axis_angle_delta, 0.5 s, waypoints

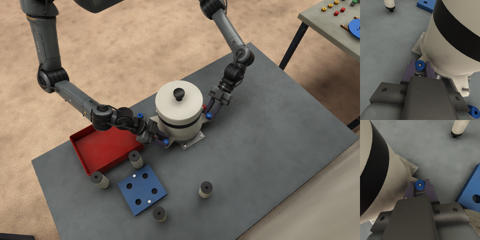R 555 -165 68, 55 44 -71, 63 -77 0, 27. L 580 78 69, 19 -77 -62, -97 -24 0, 26. Base. Camera 913 -360 994, -38 30 -88, 63 78 -1

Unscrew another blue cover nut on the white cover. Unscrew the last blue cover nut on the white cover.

right position: 0.4 0.0 0.1; rotation: 0.02 0.03 1.00 15.9; gripper: 0.0
left position: 0.0 -0.3 -0.1; rotation: -0.02 -0.02 1.00 15.9; gripper: 0.0
base: 0.0 0.0 0.0
